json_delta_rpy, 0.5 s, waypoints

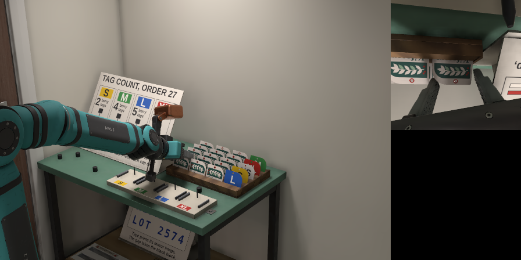R 668 203 56, 82 24 -52, -40 89 -21, 59. Camera -355 -1072 786, 60 71 -37, 76 -65 -2

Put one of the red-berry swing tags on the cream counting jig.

{"arm": {"position": {"x": -0.2, "y": -1.3, "z": 0.2}, "rotation": {"roll": 0.0, "pitch": 0.1, "yaw": 0.0}, "grip": 0.50}}
